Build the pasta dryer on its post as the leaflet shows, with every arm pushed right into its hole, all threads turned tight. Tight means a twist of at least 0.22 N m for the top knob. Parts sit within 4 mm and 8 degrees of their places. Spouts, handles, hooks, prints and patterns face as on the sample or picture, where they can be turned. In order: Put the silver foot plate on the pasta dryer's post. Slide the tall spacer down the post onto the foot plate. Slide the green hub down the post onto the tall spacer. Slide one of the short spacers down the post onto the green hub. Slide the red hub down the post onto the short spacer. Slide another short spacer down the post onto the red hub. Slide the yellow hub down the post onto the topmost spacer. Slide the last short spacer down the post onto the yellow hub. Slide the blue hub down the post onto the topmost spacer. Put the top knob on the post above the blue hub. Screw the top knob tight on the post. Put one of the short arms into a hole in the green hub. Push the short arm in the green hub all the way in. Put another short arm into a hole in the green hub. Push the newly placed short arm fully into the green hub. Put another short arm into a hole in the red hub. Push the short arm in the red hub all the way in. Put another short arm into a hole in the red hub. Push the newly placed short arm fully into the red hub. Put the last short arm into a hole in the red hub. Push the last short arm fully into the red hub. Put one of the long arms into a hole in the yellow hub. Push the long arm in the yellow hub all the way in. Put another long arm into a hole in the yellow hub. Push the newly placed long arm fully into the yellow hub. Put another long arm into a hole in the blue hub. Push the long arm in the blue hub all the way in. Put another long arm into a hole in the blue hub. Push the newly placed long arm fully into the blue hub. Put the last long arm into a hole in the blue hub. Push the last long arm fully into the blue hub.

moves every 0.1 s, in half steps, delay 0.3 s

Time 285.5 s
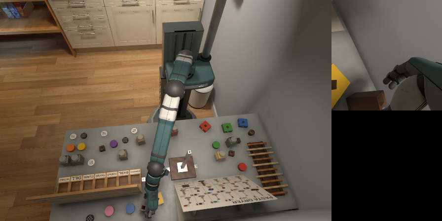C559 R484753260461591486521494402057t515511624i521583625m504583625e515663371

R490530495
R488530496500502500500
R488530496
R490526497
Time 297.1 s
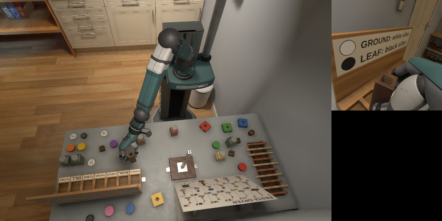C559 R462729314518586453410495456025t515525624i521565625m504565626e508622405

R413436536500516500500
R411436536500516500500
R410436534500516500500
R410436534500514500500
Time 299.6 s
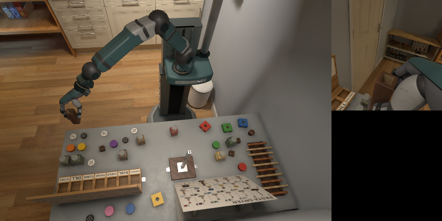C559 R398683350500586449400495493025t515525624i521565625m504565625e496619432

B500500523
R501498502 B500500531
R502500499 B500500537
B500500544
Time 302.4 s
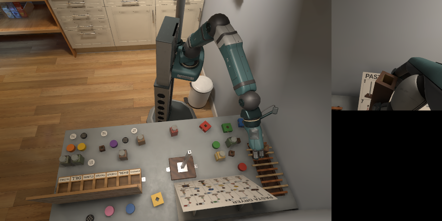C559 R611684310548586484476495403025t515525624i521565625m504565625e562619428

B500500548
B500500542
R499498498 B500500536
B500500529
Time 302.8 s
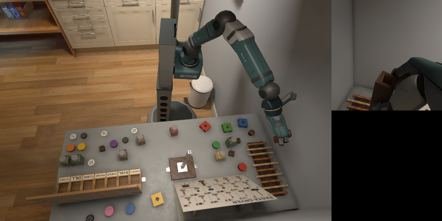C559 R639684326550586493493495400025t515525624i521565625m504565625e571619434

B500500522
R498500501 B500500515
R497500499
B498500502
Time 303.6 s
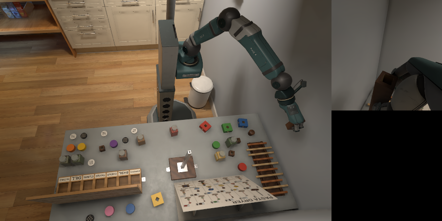C559 R657684341550586499507495400025t515525624i521565625m504565625e576619439

B461500500
B454500500
B448500500
B442500500
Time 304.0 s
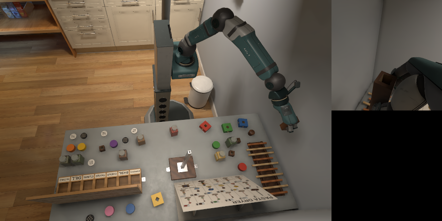C559 R649684340550587499507495400025t515524625i522565626m504564625e567619438

B437500500
B433500500
B430500500
B427500500
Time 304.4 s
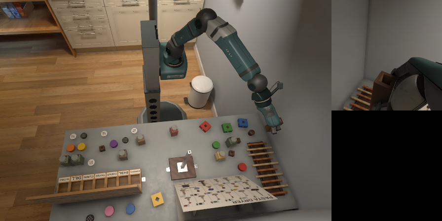C559 R628684338550586499507495400025t515524625i522565626m504564625e546619436

B425500500
B424500500
B423500500
B424500500
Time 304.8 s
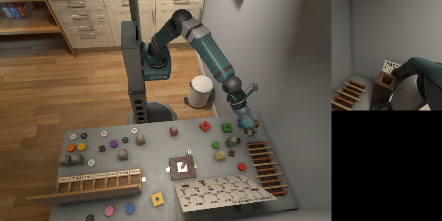C559 R600684335550586499507495400025t515524625i522565626m504564625e518619433

B426500500
B429500500
B432500500
B435500500
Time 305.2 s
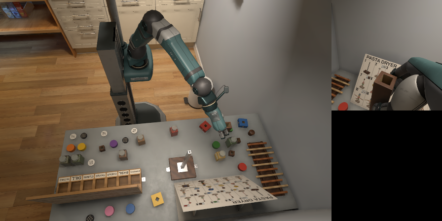C559 R568684332550586499507495400025t515524625i522565626m504564625e486619430

B440500500
B446500500
B453500500
B459500501
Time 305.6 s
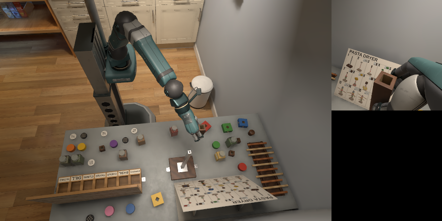C559 R540684329550586499507495400025t515524625i522565626m504564625e458619427

B466500501
B473500500
B481500500
B489500500
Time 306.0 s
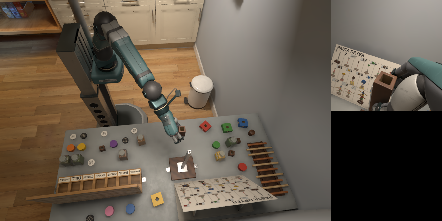C559 R520684327550586499507495400025t515524625i522565626m504564625e438619425

hold
hold
hold
hold
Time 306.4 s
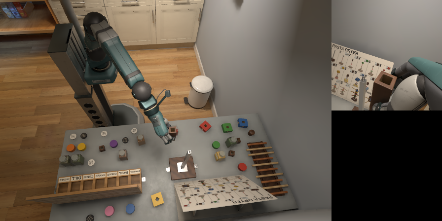C559 R511684326550586499507495400025t515524625i522565626m504564625e430619424

hold
hold
hold
R508498488
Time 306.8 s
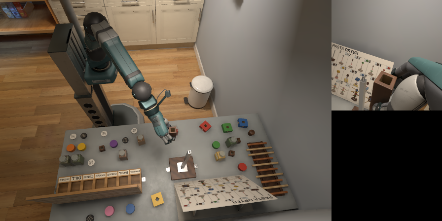C559 R512684326550586499507495400025t515524625i522565626m504564625e430619424

R516496475501498502500
R527494459500498504500
R534492450500496504500
R537490447500498504500
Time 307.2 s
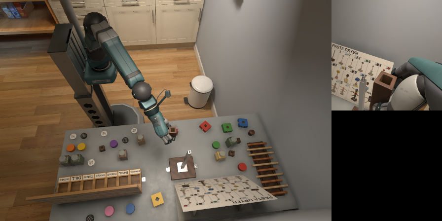C559 R512683325550586499507495400025t515524625i522565626m504564625e430619423

R534490450499498503500
R527492459499498503500
R519494471
R509496486
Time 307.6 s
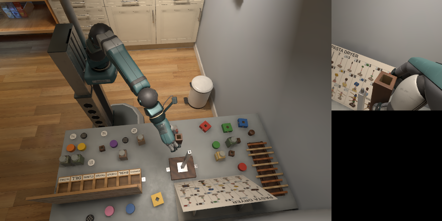C559 R518682316547588501509496401025t515524625i522565626m504564625e436628415

hold
R500498500
hold
hold
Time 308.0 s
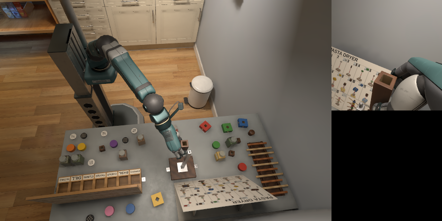C559 R523681310546589501510496401025t515524625i522565626m504564625e440635409

R520502501499498498500
R537502503499498496500
R549506505500498496500
R546510504500498496500
R529516502499498496500
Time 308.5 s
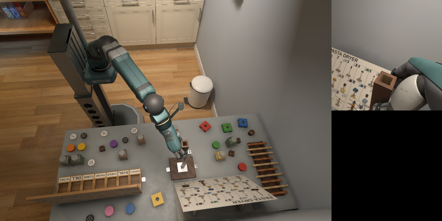C559 R523681310546589501510495401025t515524625i522565626m504564625e441636409

R511522502
R503526501m500495498
R501524502
R500516500
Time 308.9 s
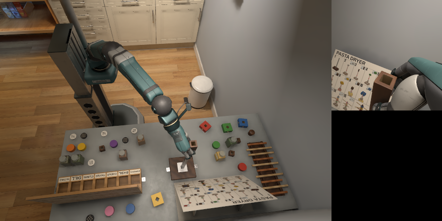C559 R532682310549587502512495401025t515524625i522565626m504564625e445642407

hold
hold
hold
hold
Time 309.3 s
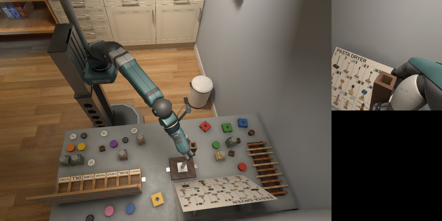C559 R533688310549587501512494401025t515524625i522565626m504564625e445642407

R501504502
R501508502
R500510500
R500510500
R500510500
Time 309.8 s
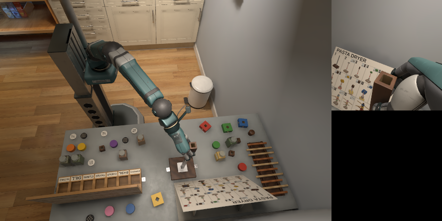C559 R533688310549587501512494401025t515524625i522565626m504564625e445642407

R500512500
R499510498
R499508498
hold
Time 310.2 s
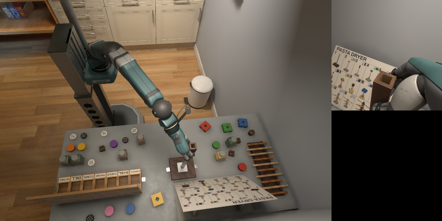C559 R533690310549587501512495401025t516524625i522565626m504564625e445642407

hold
hold
R499520498
R499542498
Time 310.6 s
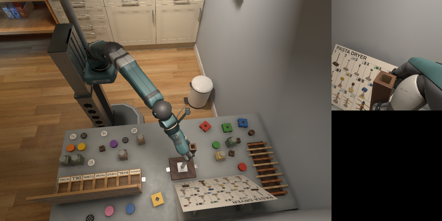C559 R533692310549587501512495401025t516524625i522565626m504564625e446642407

R499568498
R500580500
R500592500
R500594500
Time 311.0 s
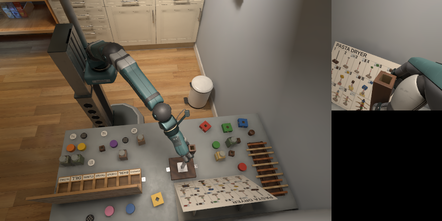C559 R533697310549587501512495401025t515524625i522564626m504564625e446643407

R499592498
R499594498
R499594498
R500594500
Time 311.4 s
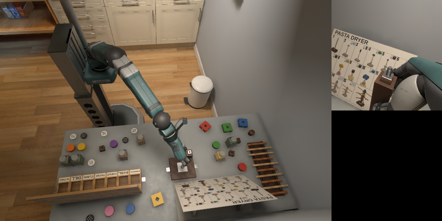C559 R533715311549587501512495401025t515524625i522564626m504564625e447647405

R500594500
R499592498
R497590499
R497584499
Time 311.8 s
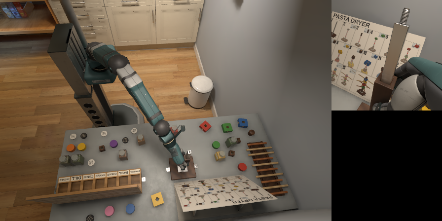C559 R533734311549587501512495401025t515524625i522564626m504564625e450655401

R499568498
R499552498
R500536500
R498526501
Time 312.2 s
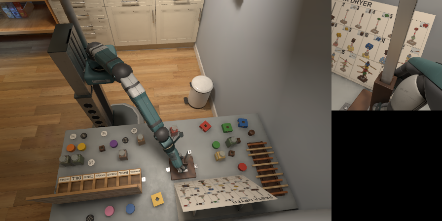C559 R533752310549587501512495401025t515524625i522564626m504564625e452665398

R499518498
R499518498
hold
hold
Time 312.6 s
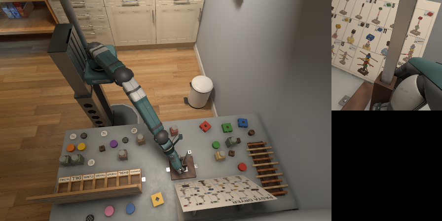C559 R533759311549587501512494401025t515524625i522565626m504564625e453671397

hold
hold
hold
Rt501507499i500496499m500498499
Rt499500500i500499500m500499500
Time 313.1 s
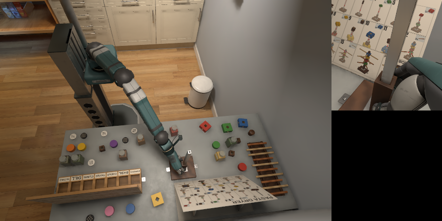C559 R533761310549587501512494401026t515523625i522565626m504565625e453673397

Rt500498500i500502500m500502500
R500502500t500496500i500504500m500504500
Rt500493500i500511500m500510500
hold
Rt500498499i500506499
hold
Rt500502500
hold
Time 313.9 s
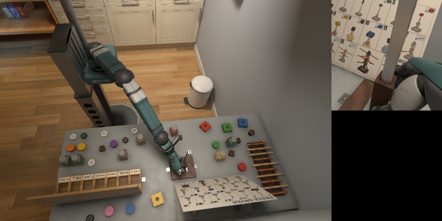C559 R533761310549587501512494401041t515517625i522574626m504573625e453673397

R494490500
R485474499500502500500
R472460500500504500500i499499501
R460454501500504500500
R453456501500502504500
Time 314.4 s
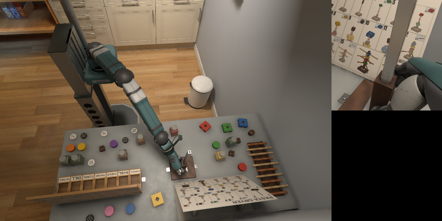C559 R532761310549587501512494401042t515518625i522575625m504575625e453672397

R453460505501498508500
R461468511502492516500
R474474516500484523500
R482480520500478528500
